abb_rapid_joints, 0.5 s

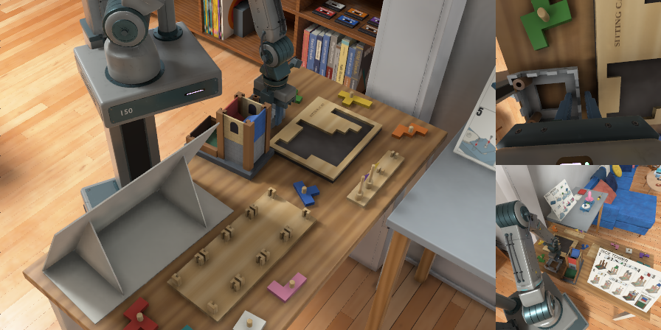R joints -67 38 -18 126 33 20 86, 309 311 33, 0 0 -100, 90 43 0, 24. Torso joints 543. Base. Camera 1383 -311 1079, -63 32 -71, 44 90 1
MoveAbsJ [-66.8,37.5,-18.1,126.2,32.7,20.4,85.7], vmax, fine, tool0;
g_MoveTo 24.0;
Set_torso [542.5];
Set_base [0.0,0.0,0.0];

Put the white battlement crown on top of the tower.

MoveAbsJ [-67.0,37.3,-18.4,126.3,32.5,20.6,85.9], vmax, fine, tool0;
g_MoveTo 0.0;
Set_base [0.0,0.1,0.0];
